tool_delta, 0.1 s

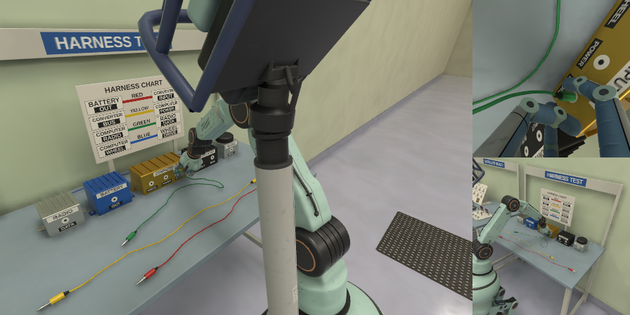R -214 591 945, -34 88 32, -64 -47 61, 38, tips 0 28 103, 23 13 146, -23 13 147. Base. Camera 638, 1 46 89, 100 -2 0

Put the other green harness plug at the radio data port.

R501500493500500500499t500500500i500500500m499500500 B500500500
